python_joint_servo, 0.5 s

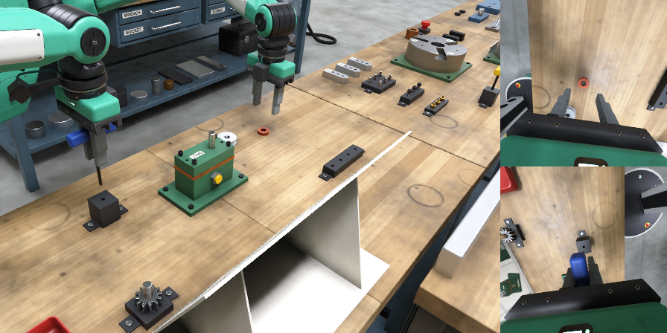R joints 116 24 -103 108 -68 81 3, 495 -34 146, 0 0 -100, -97 23 0, 17. L joints 117 59 -120 93 103 -83 -74, 604 418 82, 0 0 -100, 97 -24 0, 50. Torso joints 533. Camera 985 -468 580, -34 74 -58, 88 46 7
right.servo_j([2.032, 0.416, -1.799, 1.888, -1.183, 1.412, 0.055])
right.gripper.move(0.017)
left.servo_j([2.043, 1.029, -2.100, 1.627, 1.805, -1.441, -1.291])
left.gripper.move(0.050)
torso.move(0.533)

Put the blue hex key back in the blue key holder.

right.servo_j([1.992, 0.412, -1.846, 1.915, -1.239, 1.353, 0.076])
right.gripper.move(0.000)
left.servo_j([2.042, 1.029, -2.100, 1.628, 1.804, -1.439, -1.290])
torso.move(0.535)
